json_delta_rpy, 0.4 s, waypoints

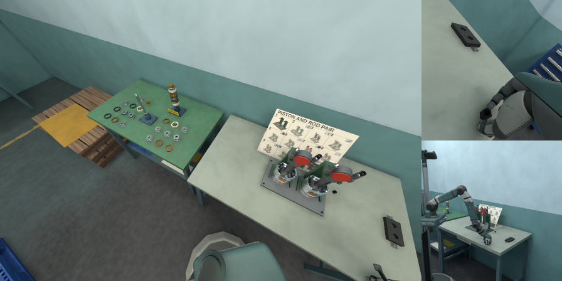R 615 -29 15, 3 12 -99, 97 -25 0, 13, tips 15 26 125, 15 66 126, 7 43 74. Base. Head 79 55. Camera -47 244 842, 11 56 -82, 98 -19 0

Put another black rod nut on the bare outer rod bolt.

{"arm": {"position": {"x": 0.1, "y": -0.1, "z": -2.3}, "rotation": {"roll": 0.3, "pitch": -0.2, "yaw": -0.6}, "grip": 0.00, "thumb": {"thumb_x": 0.0, "thumb_y": 8.1, "thumb_z": -0.3}, "index": {"index_x": 1.0, "index_y": -9.8, "index_z": -0.3}, "middle": {"middle_x": 0.0, "middle_y": 0.0, "middle_z": -0.4}}}
